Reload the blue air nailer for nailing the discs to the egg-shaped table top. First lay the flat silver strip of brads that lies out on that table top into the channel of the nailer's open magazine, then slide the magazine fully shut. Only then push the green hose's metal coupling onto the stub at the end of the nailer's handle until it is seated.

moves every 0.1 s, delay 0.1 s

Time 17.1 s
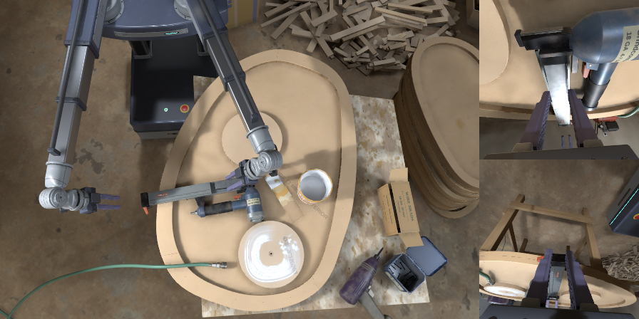C574 R392841309552585509482500598021e361787328 L489840326446583489517498401029e513787356

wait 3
L500502502500500497490
L500506502500500493500
L500507501500500492500
L500507501501500492500
L500506501501499492500
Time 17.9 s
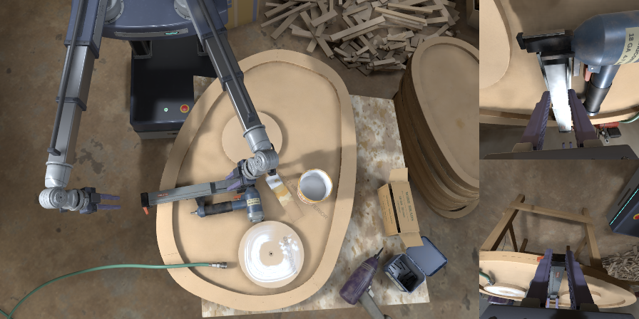C574 R392841309552585509482500598021e361787328 L489842326452587489517497401029e510787357

L500506501501499492500
L500504500501500494500
L499502500501500496510
L499500500500500498500
hold
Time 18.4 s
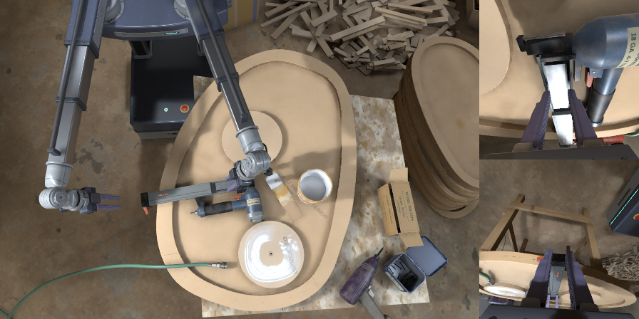C574 R392841309552585509482500598021e361787328 L489845326461592491517497401029e505787356

L500499501
hold
hold
hold
hold
L500493501500500506500
